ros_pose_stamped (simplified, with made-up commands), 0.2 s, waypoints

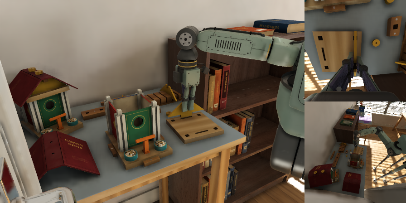R 701 -90 67, 0 0 -100, 99 -12 0, 5. Base. Camera 77 354 432, 82 -40 -41, -45 -89 -4
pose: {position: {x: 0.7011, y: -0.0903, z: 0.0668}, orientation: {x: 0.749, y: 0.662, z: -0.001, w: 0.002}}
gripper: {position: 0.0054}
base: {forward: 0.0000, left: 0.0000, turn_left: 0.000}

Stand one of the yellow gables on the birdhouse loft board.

pose: {position: {x: 0.7011, y: -0.0903, z: 0.0608}, orientation: {x: 0.750, y: 0.661, z: 0.000, w: 0.000}}
gripper: {position: 0.0000}
base: {forward: -0.0001, left: 0.0001, turn_left: 0.000}
